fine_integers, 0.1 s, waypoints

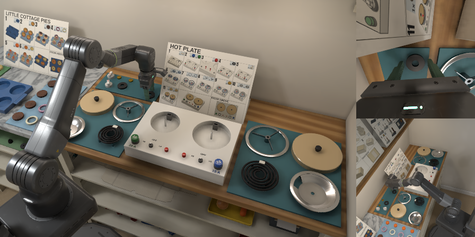R 733 110 26, 0 -1 -100, -92 -39 0, 64. Base. Camera -101 -733 1019, 55 44 -71, 62 -79 -1
73253,11036,2580,26167,-17347,100,6391,0,0,0

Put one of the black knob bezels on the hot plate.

73250,11084,2291,26167,-17347,102,6390,3,-8,-1
